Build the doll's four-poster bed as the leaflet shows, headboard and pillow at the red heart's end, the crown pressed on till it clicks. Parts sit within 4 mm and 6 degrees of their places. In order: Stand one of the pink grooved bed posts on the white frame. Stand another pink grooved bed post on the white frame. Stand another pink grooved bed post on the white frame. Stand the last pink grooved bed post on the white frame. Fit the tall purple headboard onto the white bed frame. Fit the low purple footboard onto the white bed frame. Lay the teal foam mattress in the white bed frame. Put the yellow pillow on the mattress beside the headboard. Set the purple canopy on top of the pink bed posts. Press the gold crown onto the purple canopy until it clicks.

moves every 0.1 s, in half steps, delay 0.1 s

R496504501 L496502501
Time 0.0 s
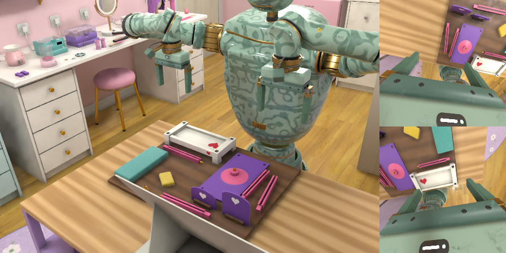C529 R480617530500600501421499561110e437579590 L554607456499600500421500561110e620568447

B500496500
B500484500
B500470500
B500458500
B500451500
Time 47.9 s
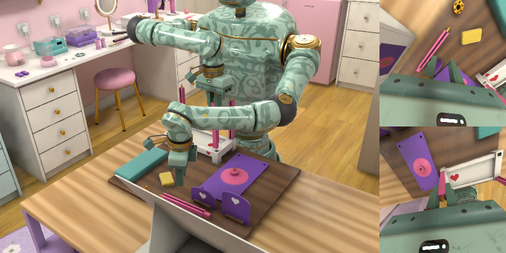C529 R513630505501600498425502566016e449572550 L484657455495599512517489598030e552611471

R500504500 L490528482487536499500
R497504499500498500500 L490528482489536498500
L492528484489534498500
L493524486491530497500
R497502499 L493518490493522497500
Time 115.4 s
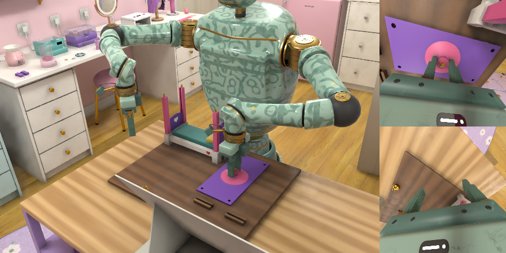C529 R441647518500600500479500598092e416587587 L526672482500600500561500579029e591608462

hold
L497496499
L497486499
L497466499
L496446501
L494422499
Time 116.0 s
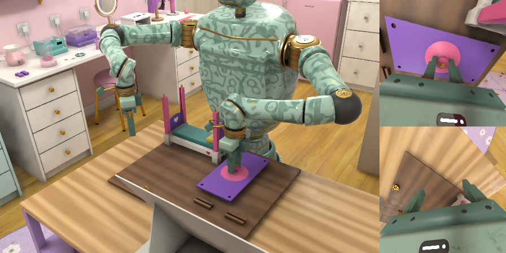C529 R441647518500600500479500598092e416587587 L526667482500600500561500579029e591606462

L494406499
L496398498
L496396498502496499500
L494398499502492499500
L494402499500486500500
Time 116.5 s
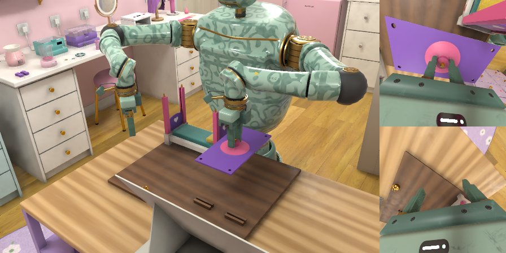C529 R441647518500600500479500598092e416587587 L526641482499600500560500580029e592590461

L494406499499480498500
L494412499499474498500
L494418499502468499500
L494424502502464499500
L490432509500464500500
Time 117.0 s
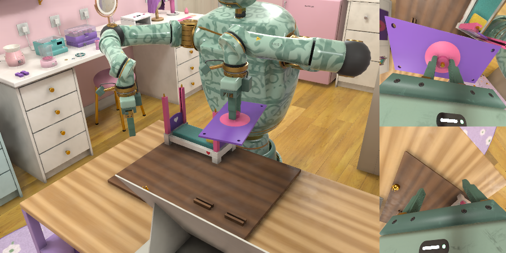C529 R441647518500600500479500598092e416587587 L526617482500600501540500592029e591573464

L485444520499464498500
L478458532500462500500
L472468541500462500500
L466480550500464500500
L461490560500464500500
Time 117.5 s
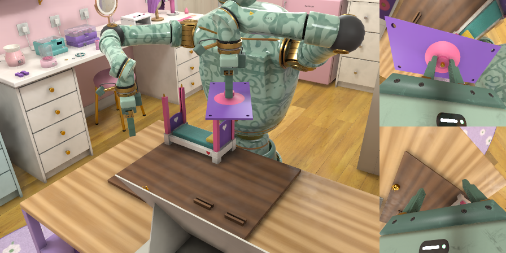C529 R441647518500600500479500598092e416587587 L522605490500600500507500600029e587559469

L457498565502462499500
L457500568502462499500
L455500569501464502500
L456500571501464502500
L456500571501464502500
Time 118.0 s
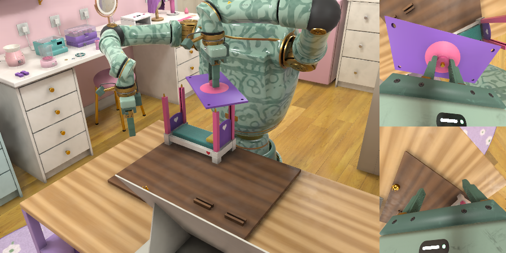C529 R441647518500600500479500598092e416587587 L511604508500600500472500596029e573548477

L457502568500464500500
L457502568500464500500
L457504568501462502500e473482528
L463514559501462502500e476498514
L470528545503464501500
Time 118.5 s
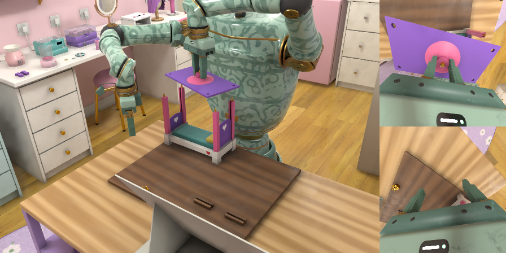C529 R441647518500600500479500598092e416587587 L501604526500600500441500581029e559540489

L481548525503466501500
L488558511500468500500
L495550503500476500500
L496534501500486500500
L497518499500494500500
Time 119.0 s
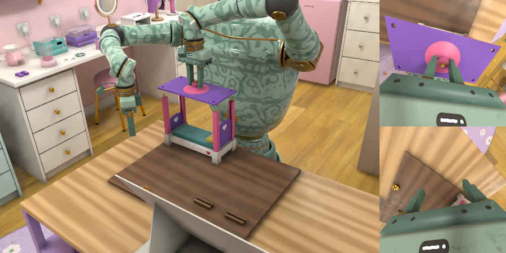C529 R441647518500600500479500598092e416587587 L498616531500600500421500562029e551542492

hold
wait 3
L494502499
L497506499
L498510501
L498512501503500501500
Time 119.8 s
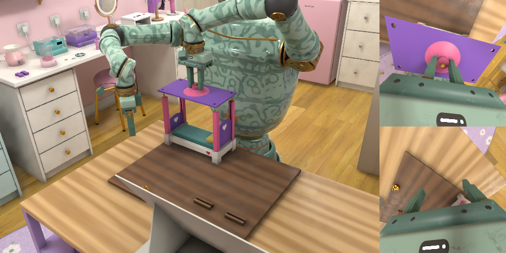C529 R441647518500600500479500598092e416587587 L499618531500600500420500560029e550542492

L497514499
L497514499
L496514501
L494514499
L496512498
